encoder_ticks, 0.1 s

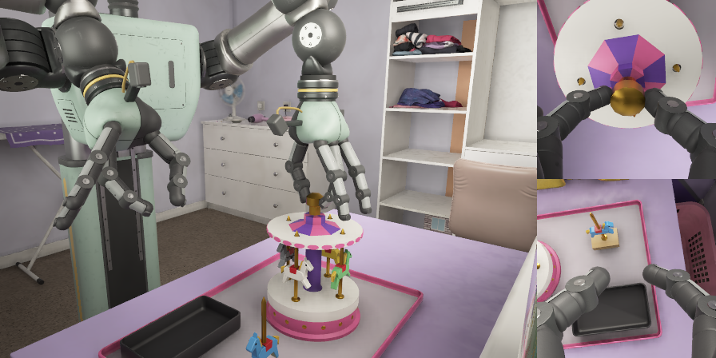R joints 116 53 -105 135 -74 -24 -103, 542 -208 245, 64 4 -77, 6 -100 -1, 26, tips 0 -23 145, 23 101 131, 0 21 147, -23 101 131. L joints 115 8 -115 79 -74 28 154, 584 35 208, 1 0 -100, -99 10 -1, 22, tips 0 22 144, 23 -78 145, 0 -18 146, -23 -78 145. Torso joints 654. Camera 951 -428 373, -69 68 -23, 70 71 0
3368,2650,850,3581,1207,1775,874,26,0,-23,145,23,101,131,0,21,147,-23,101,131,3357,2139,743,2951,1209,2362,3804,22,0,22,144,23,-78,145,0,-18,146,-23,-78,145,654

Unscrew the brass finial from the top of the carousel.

3368,2649,850,3581,1206,1775,874,26,0,-23,145,23,103,128,0,21,147,-23,103,128,3355,2139,745,2951,1207,2361,3808,23,0,23,144,23,-78,145,0,-19,146,-23,-79,145,654
